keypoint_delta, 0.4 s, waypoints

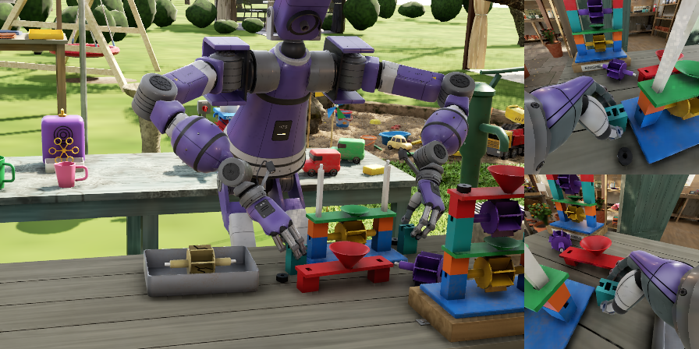R 96 605 1639, 46 87 19, 38 0 -92, 43, tips 15 18 125, 24 76 125, 6 76 125, -10 40 66. L 398 606 1805, -47 86 -18, -37 0 93, 43, tips 15 -18 124, 24 -76 125, 7 -76 125, -10 -40 66. Base. Camera 665, 1 25 97, 100 -4 0

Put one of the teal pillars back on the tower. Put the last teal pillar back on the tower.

R504507501506500486494500514t500507500i500491500m500491500r500500500 L496506499506501485495501513t500493500i500509500m500508500r500500501 B500500500
